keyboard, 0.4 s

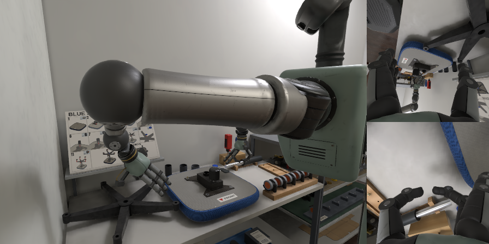R 359 466 1176, 2 100 -6, -100 2 -2, 16, tips 0 -18 129, 23 100 131, 0 16 130, -23 102 129. L -132 345 692, 33 84 43, -80 0 60, 126, tips 0 76 145, 23 -74 147, 0 -74 147, -23 -74 147. Base. Camera 568, 0 17 99, 100 2 0

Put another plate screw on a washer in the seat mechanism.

R> d97 f15 w28 i1 e8 x1
